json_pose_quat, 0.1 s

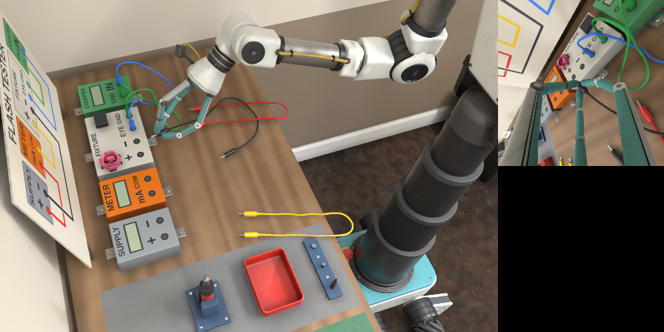R 556 -311 81, 71 18 -68, -66 -16 -73, 9, tips 0 -11 198, 9 2 198, -12 3 198. Base. Camera 617 389 981, -21 -51 -84, -95 31 5
{"arm": {"position": [0.556, -0.311, 0.081], "rotation": [0.313, -0.723, 0.565, -0.245], "gripper": 0.009, "thumb": [0.000, -0.011, 0.198], "index": [0.009, 0.002, 0.198], "middle": [-0.012, 0.003, 0.198]}, "base": [0.000, 0.000, 0.000]}

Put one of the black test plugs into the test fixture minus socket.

{"arm": {"position": [0.585, -0.308, 0.063], "rotation": [0.312, -0.706, 0.581, -0.259], "gripper": 0.000, "thumb": [0.000, -0.010, 0.198], "index": [-0.001, 0.000, 0.195], "middle": [-0.003, 0.001, 0.195]}}
